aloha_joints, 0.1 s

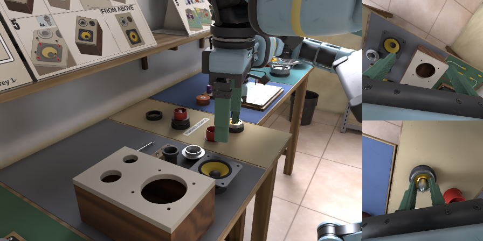R joints 135 38 -90 108 -82 93 -126, 501 -152 829, 0 1 -100, -28 96 0, 27. L joints 20 136 39 103 136 -92 37, 447 300 1035, 0 0 -100, 0 100 0, 110. Torso joints 239. Base. Camera 373 756 1250, 30 -85 -43, -95 -32 -2
[0.351, 2.381, 0.682, 1.798, 2.371, -1.598, 0.645, 1.00, 2.361, 0.660, -1.564, 1.888, -1.433, 1.620, -2.192, 0.24, 0.239, 0.000, 0.000, 0.000]

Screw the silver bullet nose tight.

[0.352, 2.381, 0.682, 1.798, 2.371, -1.599, 0.646, 1.00, 2.342, 0.654, -1.539, 1.886, -1.444, 1.645, -2.533, 0.24, 0.239, 0.000, 0.000, 0.000]
